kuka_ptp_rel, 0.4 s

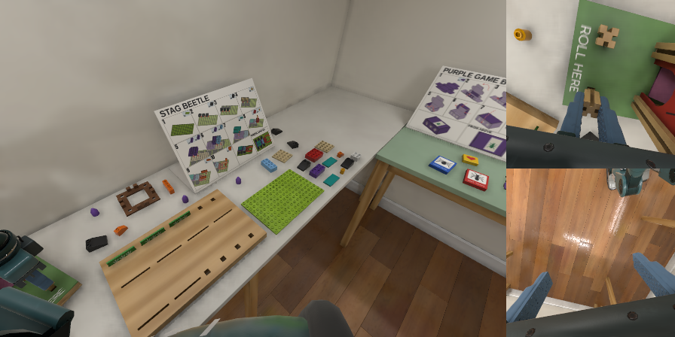R joints 38 111 -33 133 -73 83 -150, 271 -388 281, 1 1 -100, 0 100 1, 110. L joints 93 120 -121 114 76 -65 -11, 181 537 67, 1 0 -100, 14 99 0, 19. Torso joints 409. Base. Camera 110 23 585, 72 20 -66, 27 -96 0

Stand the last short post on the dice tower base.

L: PTP_REL {A1 -0.05, A2 -0.71, A3 -1.29, A4 -0.67, A5 -0.30, A6 1.36, A7 0.30}
L: GRIP(0.1)
